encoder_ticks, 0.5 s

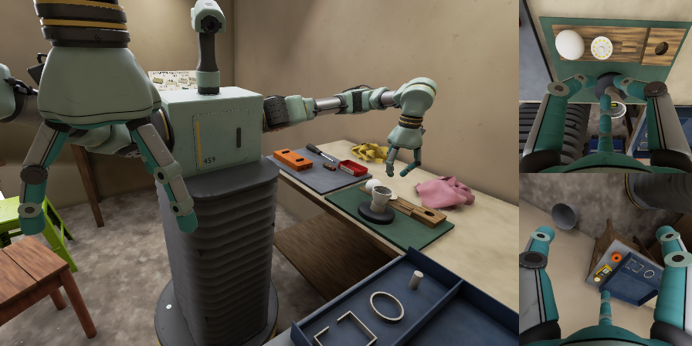R joints 129 45 -95 91 -119 146 82, 442 -275 334, 0 0 -100, 0 100 0, 142, tips 0 -82 147, 71 41 147, -71 41 147. L joints 120 85 -104 110 -130 131 9, 356 487 139, 0 0 -100, 86 51 1, 28, tips 0 22 147, 19 -11 147, -19 -11 147. Torso joints 255. Base. Camera 715 -288 489, -74 50 -46, 55 83 3
3519,2562,968,3085,693,3706,2982,142,0,-82,147,71,41,147,-71,41,147,3414,3012,865,3304,573,3534,2153,28,0,22,147,19,-11,147,-19,-11,147,255,0,0,2048

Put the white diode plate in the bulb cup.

3519,2562,967,3084,692,3706,2982,142,0,-82,147,71,41,147,-71,41,147,3342,3067,835,3276,590,3404,2141,28,0,21,147,19,-11,147,-19,-11,147,255,0,0,2048
